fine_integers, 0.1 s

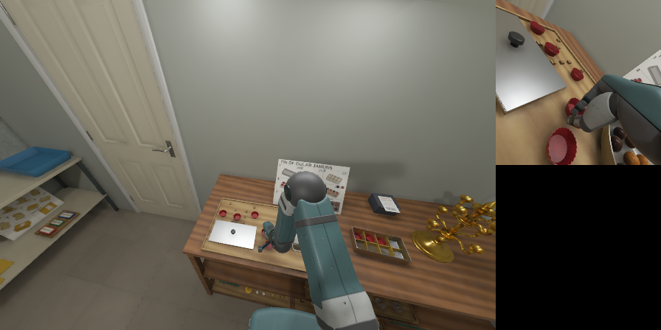R 497 191 33, 13 5 -99, 92 37 14, 0, tips 15 36 125, 16 55 126, 6 43 74. Base. Camera 24 191 890, 76 16 -63, 21 -98 0
49706,19079,3308,17187,25328,1749,0,1536,3572,12457,1598,5522,12650,612,4344,7399,0,0,0

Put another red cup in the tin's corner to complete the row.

49774,19047,2986,17189,25298,1763,0,1550,3628,12453,1538,6016,12665,613,4345,7410,8,0,4
